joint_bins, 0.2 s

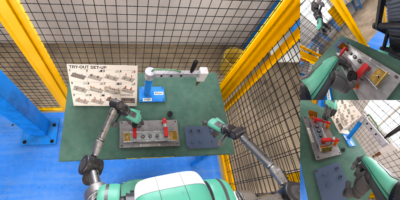R joints 52 93 -68 118 91 -38 -13, 404 -330 169, 0 0 -100, 82 57 0, 23, tips 17 21 106, 17 73 108, 7 44 74, -10 41 66, -21 39 59. L joints 40 21 -31 78 73 -96 -75, 470 99 119, 0 0 -100, 28 96 0, 30, tips 16 -25 124, 24 -70 125, 6 -69 125, -10 -43 56, -22 -42 51. Torso joints 382. Base. Camera 35 126 1336, 44 -10 -89, -5 -100 8

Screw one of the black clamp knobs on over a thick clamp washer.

128 128 128 128 128 128 128 60 128 128 128 128 128 128 128 128 128 128 128 128 128 128 128 162 115 96 82 142 96 50 39 128 127 128 128 128 128 128 128 128 128 128 128 128 128 128 128 128 128 128
